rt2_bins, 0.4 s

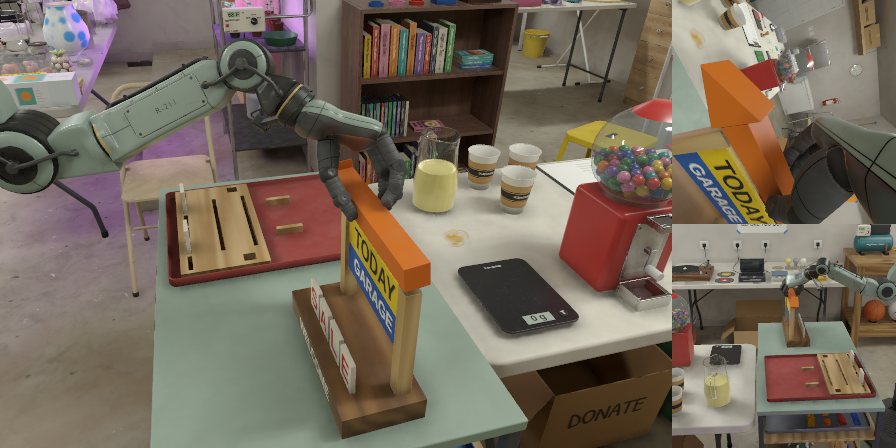R 359 -647 270, -39 -46 -80, 66 -74 10, 30, tips 20 29 149, 28 78 150, 5 79 150, -17 73 145. Base. Camera -287 -861 650, 79 33 -52, 39 -92 1

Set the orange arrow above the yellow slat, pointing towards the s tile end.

0 127 127 123 128 129 125 220 128 128 128 128 128 128 128 128 128 128 128 128 128 128 128
